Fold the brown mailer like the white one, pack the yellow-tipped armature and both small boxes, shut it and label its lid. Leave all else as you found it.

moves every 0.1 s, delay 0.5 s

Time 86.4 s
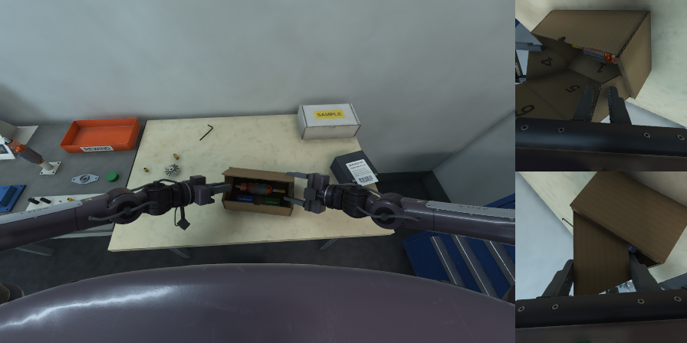C558 R523653330426548547492563423070e623570264 L475652329570554546429549551027e375573258 E500558

R500500500 L492474518505526520500e508491531
L493473518505526520503
L492472518504526521500
L495473518504526521500
L503474517505527520500
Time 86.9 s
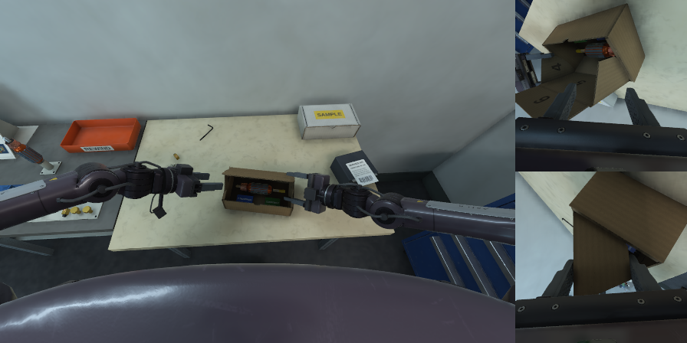C558 R524653330426548547492563423070e623570265 L466640329569564532435535568075e372564255 E500558

L519480511504525516505
L540490502502520509500
L554497495501515505500
L558499493500513503500e543497538
L558499493500513502505e545492534
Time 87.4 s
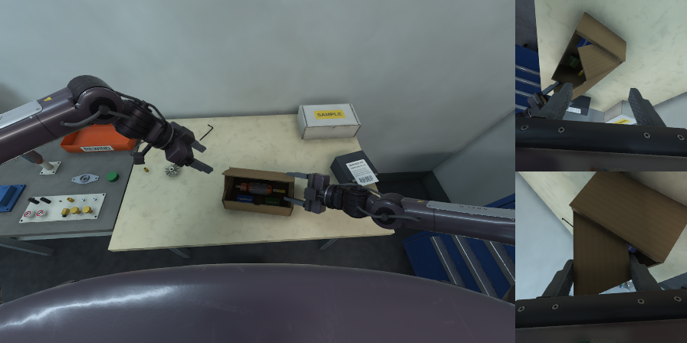C558 R524653330426548547492563423070e623570264 L462627338553584511463511592078e379558273 E500558

L557500493501513501500e546487531
L544500494501510501500e538489522
L520499497e519496510
hold
hold
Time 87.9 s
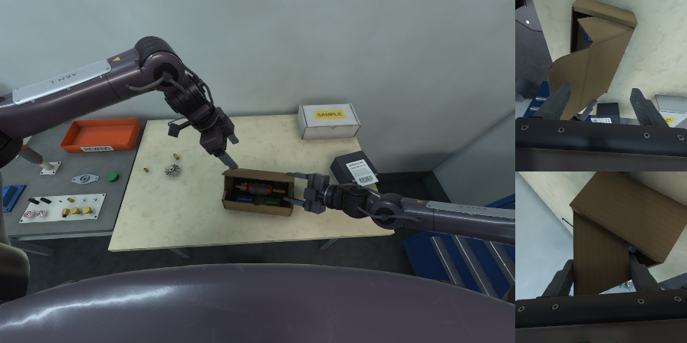C558 R523653329426548547492563423070e623570264 L487622339539592497500504600088e398555296 E500558

hold
hold
L498506490497500501503
L497514482494501501504
L497521480493501500500
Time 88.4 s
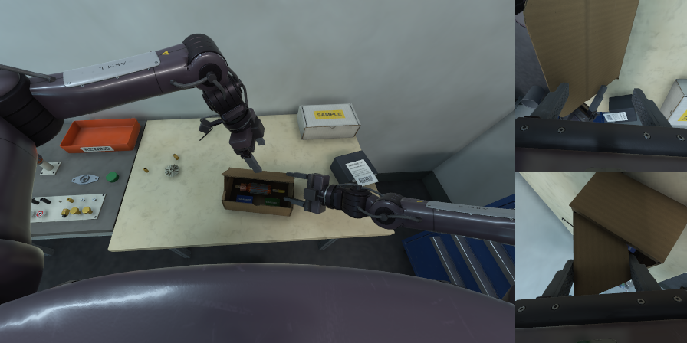C558 R523653329426548547492563423070e623570264 L501623337537593493511503599088e412551304 E500558

L497525482493500501506
L497529487492500501500
L497531492492500501505
L498529498493501503500
R500498500499500500514 L499526501495501504488
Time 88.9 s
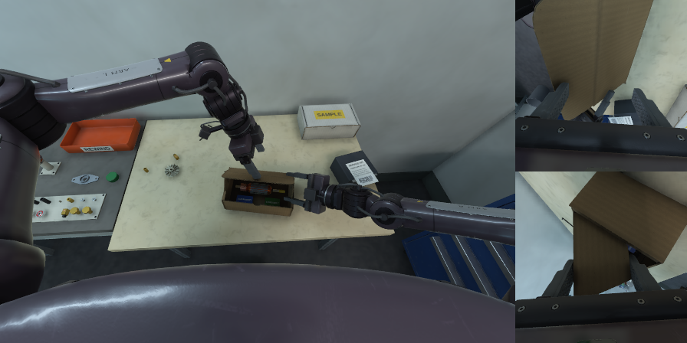C558 R523653329426548547492563423070e623570264 L501627333536592487512509599088e412553304 E500558

L499519502502501504500
R501497499 L499513502510501504477
L499509503515501503500
R500498498 L499507504515501503489
R501497498 L499506505513500502500
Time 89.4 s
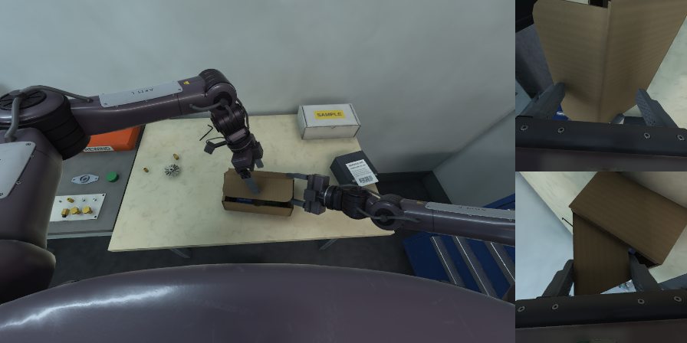C558 R523653329426548547492563423070e623570264 L501641329533590473511524596099e417560306 E500558

R505495496 L499505505511500502496e498496500
R513491491 L499504505509500501500
R524488486501501499490 L499503503508500500500
R541494488506504495500 L499506499513500499500
R555504493511507490480 L499511495518500498500
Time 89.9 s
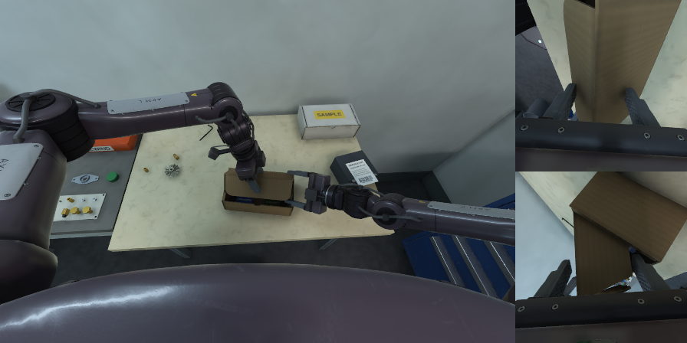C558 R524652329426548547492563423084e623570264 L501647330527596490512507599068e418561306 E500558

R561508495513509488500 L498513492519500497500
R562509496513509488483 L498514492517500497508
R562509496513509487500 L498513493511500498500
R562508497513510487490 L498513493504500500509
R563508497513510488500 L498512490491499504500
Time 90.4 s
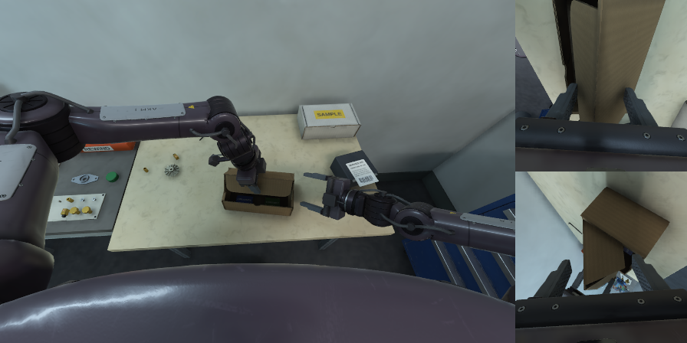C558 R536649325429549550492566425084e628563253 L501649331526596506512491599064e415561305 E500558

R563508496513509488491 L497511487479499508500
R561509498513509488500 L498509490477499507500
R554510502512509488500 L498508492481500504500
R532514515508506492500e495521520 L498507494487500502500e514500505
R509517525504503496500e493524526 L498507496492500501500
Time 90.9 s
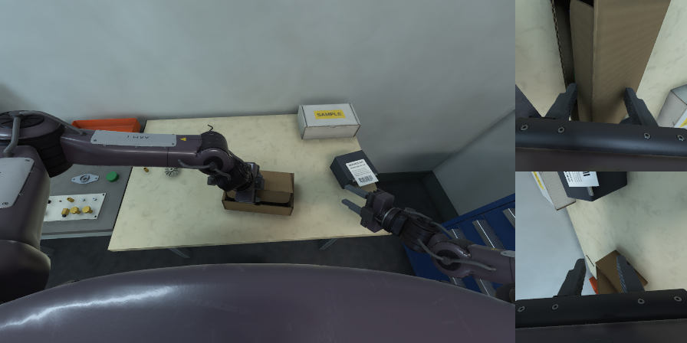C558 R574654323453547575500585447043e631557241 L501656328529592528511468594068e409566302 E500558

R499510521 L498506497
R498504507500501499497 L498505498498500500500
R499499499500501500497 L498503497
hold
hold
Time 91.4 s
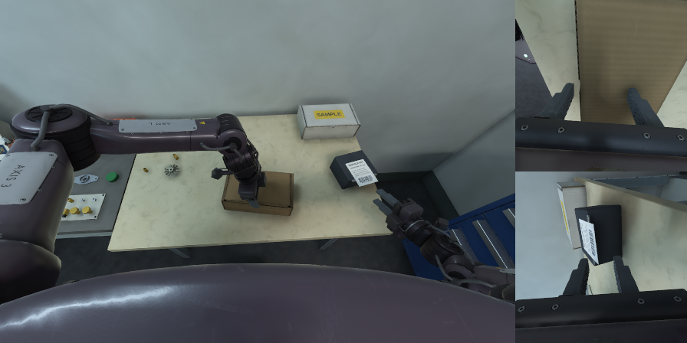C558 R600661327472538588510593464034e629562244 L500660324521598499512499599074e418567305 E500558

hold
hold
hold
hold
hold
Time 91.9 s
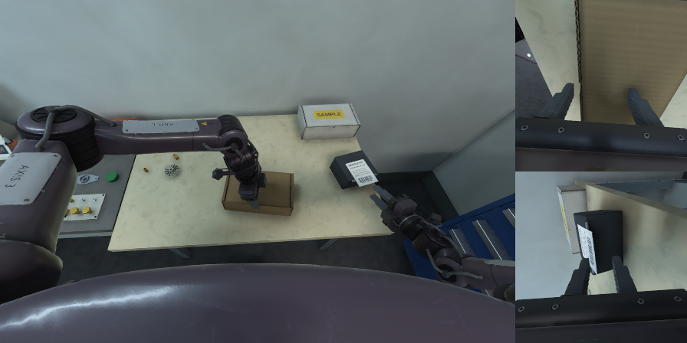C558 R600663330474538589510593464031e628566248 L500662324521598497512501599074e419567305 E500558

R498499499
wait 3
R497499508 L497491499499500500495
R494499518 L494482502499500500472
R493498520 L489482509
R494499517500499499469 L484489513500499500460
R496498512 L483491516501499500460
R497498507500500500500 L482492516501499500460
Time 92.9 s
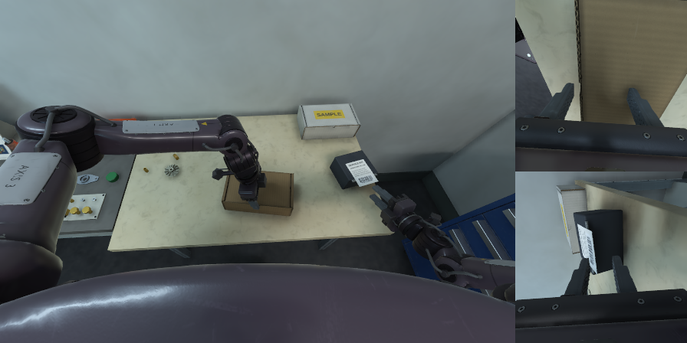C558 R599663330474538589510593464031e628566248 L500662324521598497512501599074e419567305 E500558

R498497502 L482492515500500500460
R499496499 L483493514500500500463
L489495509
hold
hold
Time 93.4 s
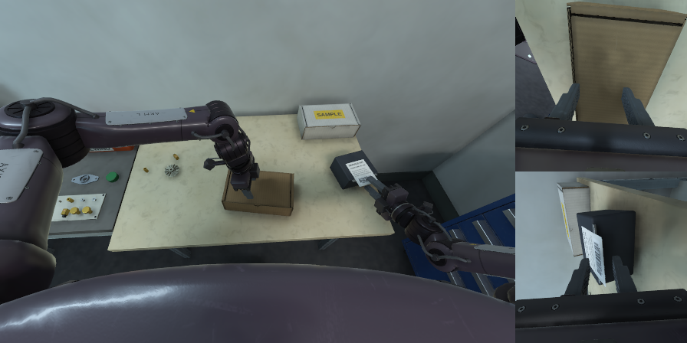C558 R597663339473538589511593464031e627568251 L494655329521598497511501599051e415563304 E500558

hold
hold
hold
hold
R501489493
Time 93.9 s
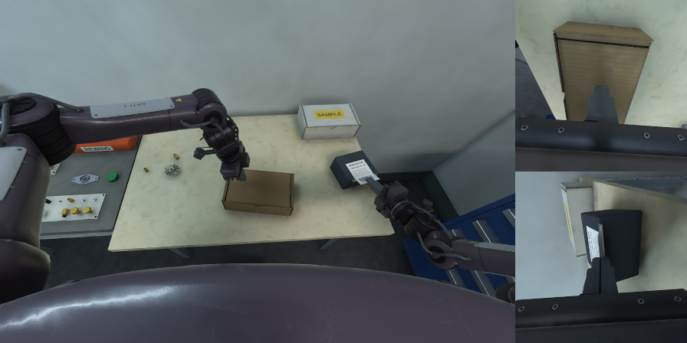C558 R597661340473537589511593465000e628567251 L488652336521598497510501599000e412561303 E500558

R501475488
R493466485500496500500
R479467487500491500500
R459478493500485500500
R442491499500479500500
R435497501500477500500
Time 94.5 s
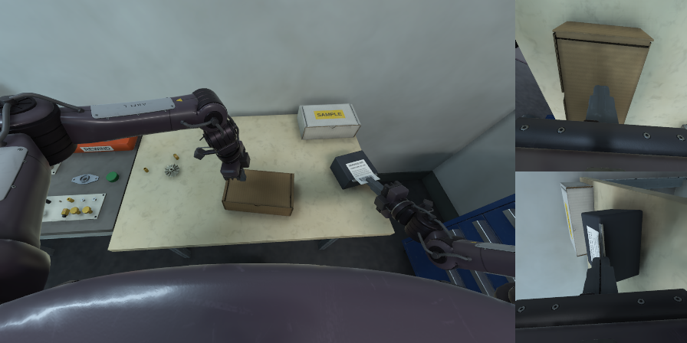C558 R597660339473537589511593464000e628566249 L488652335521598497510501599000e412561303 E500558

R435498500500477500500
R435498498500476500500
R436497497500476500500e494510528
R437497497500477500500
R437497499500477499500
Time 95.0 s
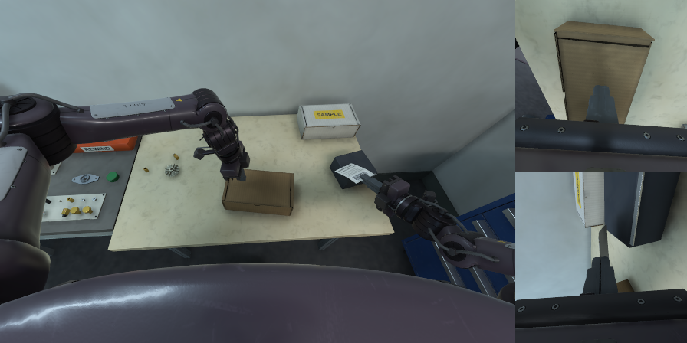C558 R581647336455537581518593467000e630557243 L487652336521598497510500599000e411561304 E500558

R438499497500477499500
R438498497500477500500
R439498497500477500500e474511547
R442499497500478500500e470508548
R460509497500484500500
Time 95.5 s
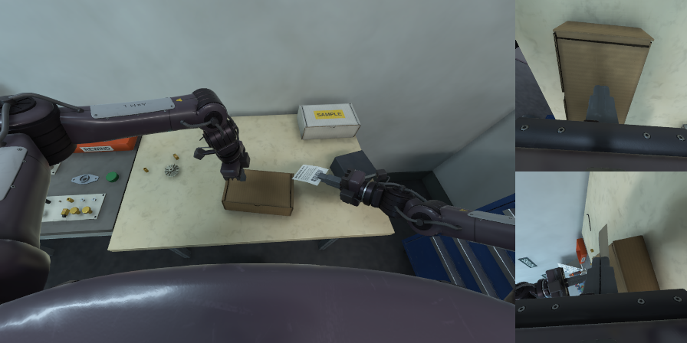C558 R546646335424537554530593479000e627563255 L488652335521598497510500599000e411561303 E500558

R479519497500492499500 L501501499
R495522497500497499500 L509507498501500500500
R503520498500499500500 L517514497
R507518498 L517518497e519509506
R507514499 L512519498e515508504
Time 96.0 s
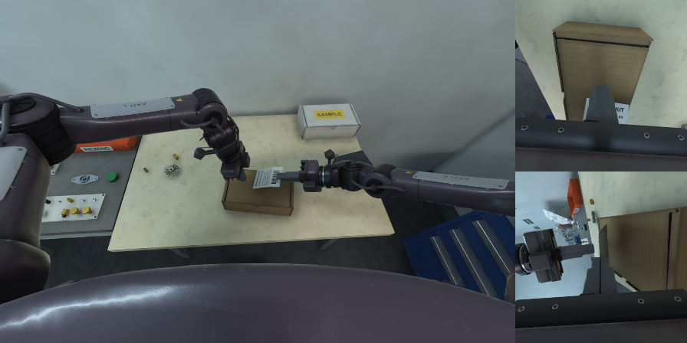C558 R513646334409537517537593494000e616569277 L488652335521598497510501599000e412561303 E500558

R503507499 L504516499
L498511499
L496506499
R499500499 L496507499
hold
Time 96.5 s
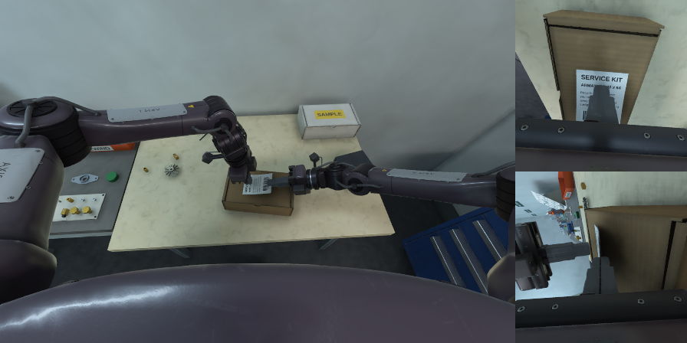C558 R509656333408538509537593497000e609575283 L493657335520598498511500599000e417564305 E500558

hold
hold
R499500499499500500510
R500499499 L496506499
hold
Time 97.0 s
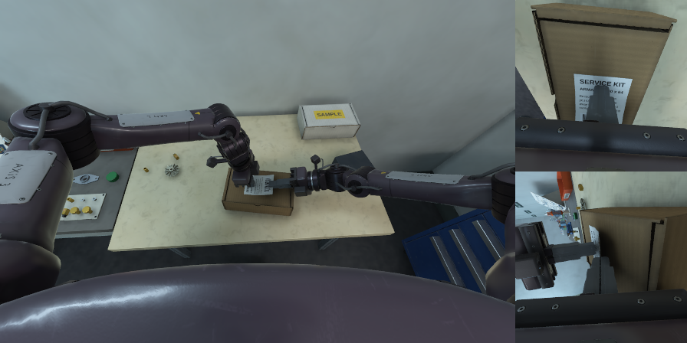C558 R510658334408538510538593497000e609576283 L495661335521598498511499599000e418566306 E500558

R502499499
R506497499 L497500499
R512494499 L501495499
R522488497 L510491498
R532482495500499500510 L519490496
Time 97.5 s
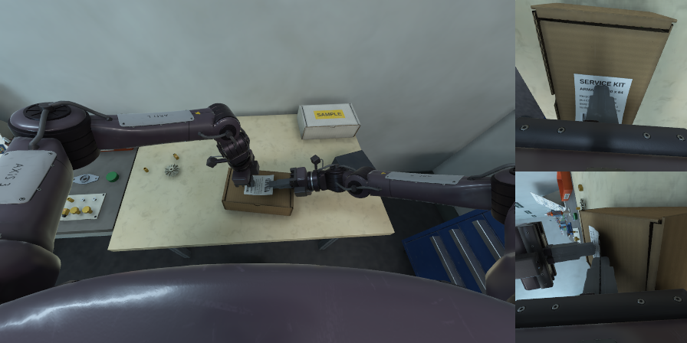C558 R510658334408537510537593497000e609576283 L495661335521598498511500599000e418566306 E500558

R536478495 L519497495
R534475495500500500510 L515505497
R532473496 L506509499
R531472496500500500510 L498509500
R530472496 L495506500
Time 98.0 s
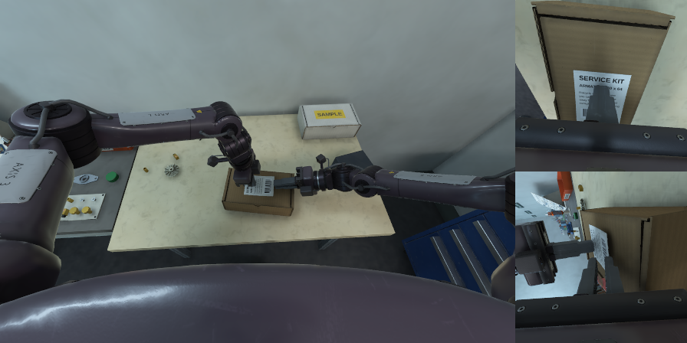C559 R516656332408538510538593496010e613573279 L497660334521598498510500599000e420565305 E500558

R528475496 L495506499
R517484498 L495507499
R505495500 L496506499
L497501499
R498500500 L500495499
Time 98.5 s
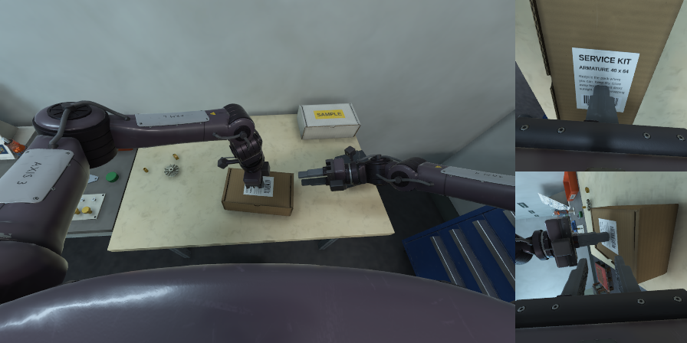C558 R535642331408538510538593496040e622562268 L503661334521598498511500599000e425567307 E500558

L508490498
L518489496
L519497495
L515506496e516502502
L506511498e511503501
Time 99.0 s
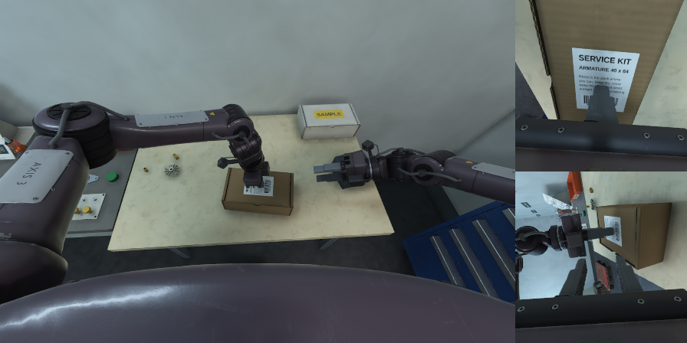C558 R543636330408538510538593496040e625558262 L503661334521598498511500599000e424567307 E500558

L499509500
L496506500
L496506500
hold
hold
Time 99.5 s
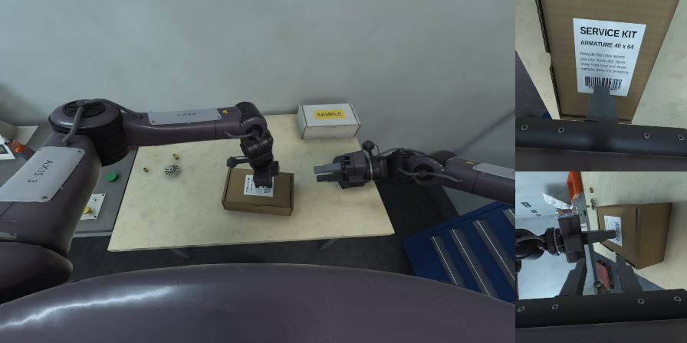C558 R543636330408538509537593496040e626558262 L510660333520598498511500599000e431567308 E500558

hold
hold
hold
hold
hold
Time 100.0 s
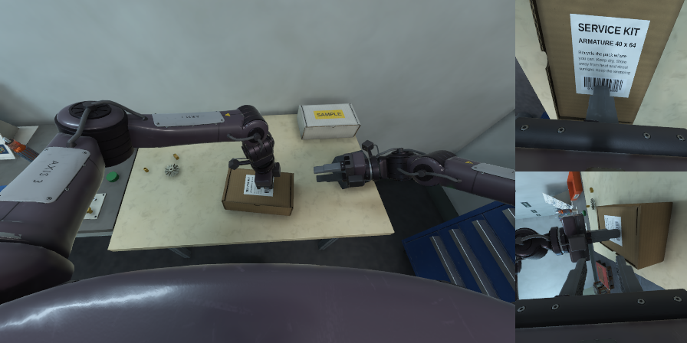C558 R543636330408538510537593496040e626558263 L511661334521598498511500599000e432567309 E500558

R499499501
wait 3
L486488500500500500510
L474470501500500500513
L462465501
L450473500500500500522
R499499497 L446478500
L446480501500500500511e461483484
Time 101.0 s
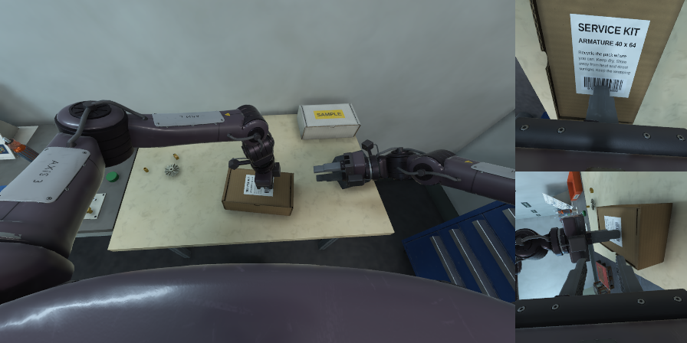C558 R543636331408538509538593496040e625558263 L511661334521598498511500599000e432567309 E500558

L446480501
L447480502500500500509
L447480502
L450481501
L469488499
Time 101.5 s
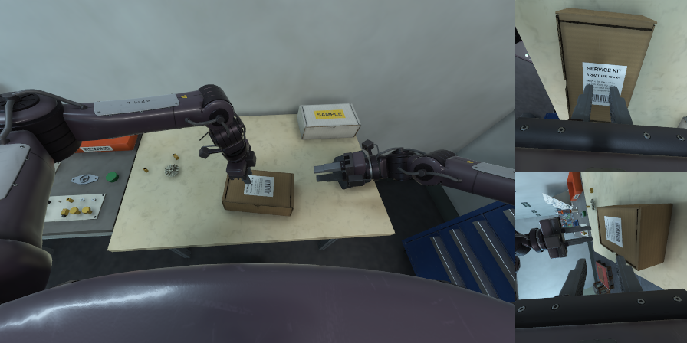C558 R543635330408538509538593496040e626558262 L490647334521598498510500599022e411559303 E500558

L489496499
hold
hold
hold
hold
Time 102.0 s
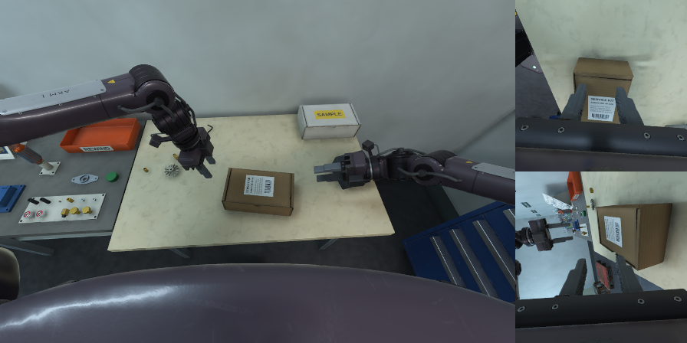C558 R543636330408538509538593496040e626558262 L461636335521598498510499599040e391552290 E500558

hold
hold
hold
hold
hold
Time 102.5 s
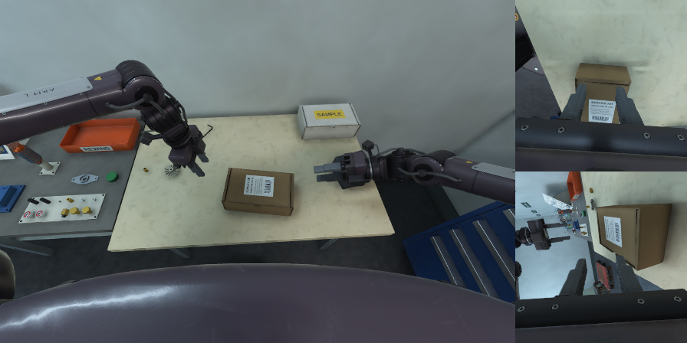C558 R543636330408538509537593496040e626558262 L458635335521598498510500599040e390551288 E500558

hold
hold
hold
hold
hold
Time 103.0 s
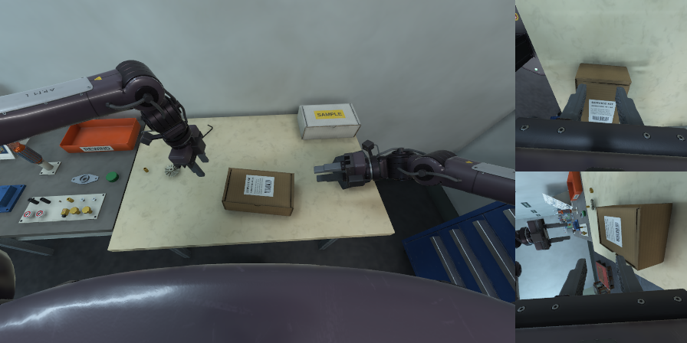C558 R543636330408538509538593496040e626558262 L458635336521598498510500599040e390551289 E500558

hold
hold
hold
hold
hold
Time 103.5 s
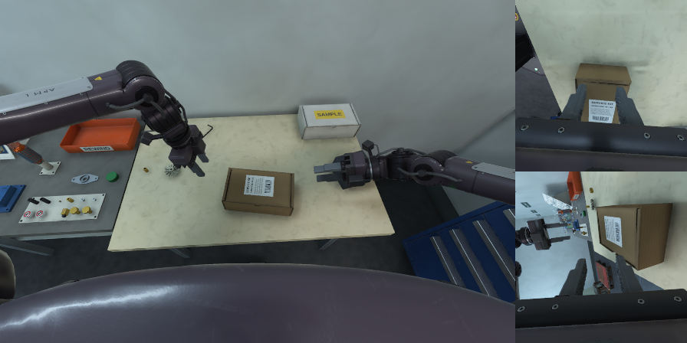C558 R543636330408538509538593496040e626558262 L458636335521598498510500599040e390551289 E500558

done
